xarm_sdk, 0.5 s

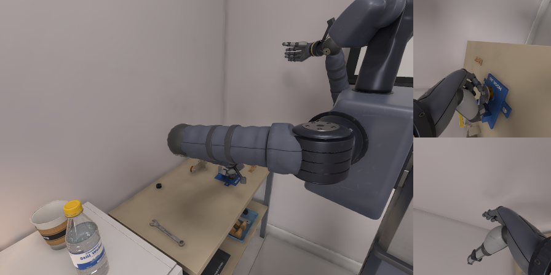R 495 -404 612, 95 30 7, 31 -91 -26, 96, tips 15 -12 123, 21 106 124, 4 106 125, -13 107 122, -28 104 102. L 516 -48 28, 54 -8 -84, 11 99 -3, 2, tips 18 -34 106, 19 -58 107, 7 -44 65, -10 -41 58, -22 -41 53. Base. Camera -45 624 603, 68 -62 -39, -67 -74 -1
right.set_servo_cartesian([495.1, -404.5, 612.1, -76.1, -74.3, -85.7])
right.set_gripper_position(850)
right.move_thumb(14.9, -12.0, 123.1)
right.move_index(21.1, 105.6, 124.2)
right.move_middle(3.9, 106.3, 125.3)
right.move_ring(-12.5, 106.7, 121.6)
right.move_little(-28.2, 104.4, 102.2)
left.set_servo_cartesian([516.3, -47.8, 28.2, -178.2, 33.3, 174.8])
left.set_gripper_position(17)
left.move_thumb(17.7, -34.0, 105.7)
left.move_index(18.7, -57.9, 107.5)
left.move_middle(6.5, -44.1, 65.3)
left.move_ring(-9.9, -40.7, 58.4)
left.move_little(-21.7, -40.9, 52.5)
base.move(0.0, 0.0, 0.0)

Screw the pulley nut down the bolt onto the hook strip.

right.set_servo_cartesian([495.3, -405.7, 611.7, -76.2, -74.2, -85.7])
left.set_servo_cartesian([512.3, -54.8, 29.6, -177.5, 33.1, 130.0])
left.set_gripper_position(0)
left.move_thumb(17.9, -36.8, 104.5)
left.move_index(18.5, -54.4, 106.0)
left.move_middle(6.6, -44.3, 65.1)
left.move_ring(-9.9, -41.0, 58.1)
left.move_little(-21.5, -41.0, 52.2)
